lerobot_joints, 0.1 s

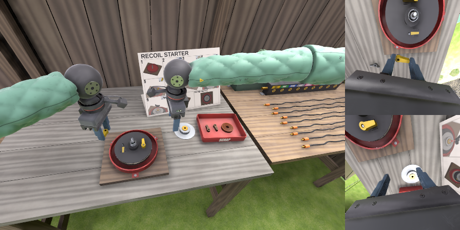R joints 119 22 -108 102 -65 79 -16, 707 53 113, 0 0 -100, 100 0 0, 72. L joints 122 58 -110 114 107 -90 -55, 684 311 118, 0 0 -100, -95 30 0, 37. Torso joints 465. Base. Camera 301 167 560, 69 -18 -70, -20 -98 6
{"right_j1.pos": 119.1, "right_j2.pos": 22.3, "right_j3.pos": -107.6, "right_j4.pos": 102.5, "right_j5.pos": -65.3, "right_j6.pos": 79.0, "right_j7.pos": -16.0, "right_grip.pos": 65, "left_j1.pos": 122.1, "left_j2.pos": 58.2, "left_j3.pos": -110.3, "left_j4.pos": 114.1, "left_j5.pos": 107.4, "left_j6.pos": -90.1, "left_j7.pos": -54.7, "left_grip.pos": 33, "t1.pos": 464.8, "forward.pos": 0.0, "left.pos": 0.0, "turn_left.pos": 0.0}

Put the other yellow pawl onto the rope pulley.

{"right_j1.pos": 117.7, "right_j2.pos": 26.1, "right_j3.pos": -109.8, "right_j4.pos": 103.3, "right_j5.pos": -67.7, "right_j6.pos": 78.2, "right_j7.pos": -19.1, "right_grip.pos": 65, "left_j1.pos": 124.0, "left_j2.pos": 55.6, "left_j3.pos": -110.4, "left_j4.pos": 117.6, "left_j5.pos": 109.8, "left_j6.pos": -88.9, "left_j7.pos": -34.7, "left_grip.pos": 25, "t1.pos": 465.2, "forward.pos": -0.1, "left.pos": 0.1, "turn_left.pos": 0.0}
